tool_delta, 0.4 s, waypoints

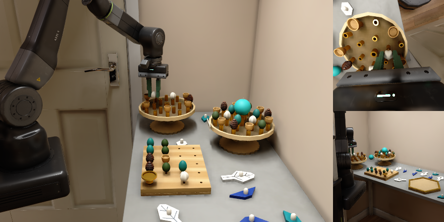R -54 411 1163, 0 100 0, -97 0 23, 23. Base. Camera 559, 0 39 92, 100 1 0

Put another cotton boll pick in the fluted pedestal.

R500499521500500500497 B500500500
